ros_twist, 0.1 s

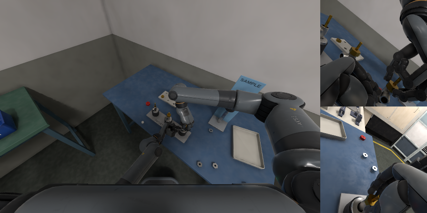R 436 -152 121, 0 0 -100, -93 -37 0, 21, tips 17 27 124, 25 64 125, 6 64 125, -13 40 67. L 427 -115 86, 9 -96 -26, -100 -9 0, 0, tips 23 -44 81, 24 -48 124, 6 -44 75, -13 -40 67. Base. Head 0 52. Camera 125 0 696, 62 0 -79, 0 -100 0

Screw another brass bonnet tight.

right_twist: {linear: {x: -0.006, y: 0.000, z: -0.004}, angular: {x: 0.00, y: 0.00, z: -0.92}}
right_gripper: {position: 0.006}
right_thumb: {thumb_x: 0.009, thumb_y: 0.106, thumb_z: -0.030}
right_index: {index_x: -0.001, index_y: -0.023, index_z: -0.009}
right_middle: {middle_x: 0.000, middle_y: -0.044, middle_z: -0.011}
right_ring: {ring_x: 0.002, ring_y: -0.001, ring_z: -0.022}
left_twist: {linear: {x: 0.000, y: 0.000, z: 0.000}, angular: {x: 0.00, y: 0.00, z: 0.00}}
left_gripper: {position: 0.000}
left_thumb: {thumb_x: 0.000, thumb_y: 0.000, thumb_z: 0.000}
left_index: {index_x: 0.000, index_y: 0.000, index_z: 0.000}
left_middle: {middle_x: 0.000, middle_y: 0.000, middle_z: 0.000}
left_ring: {ring_x: 0.000, ring_y: 0.000, ring_z: 0.000}
cmd_vel: {linear: {x: 0.000, y: 0.000}, angular: {z: 0.00}}
head: {pan: 0.00, tilt: 0.00}
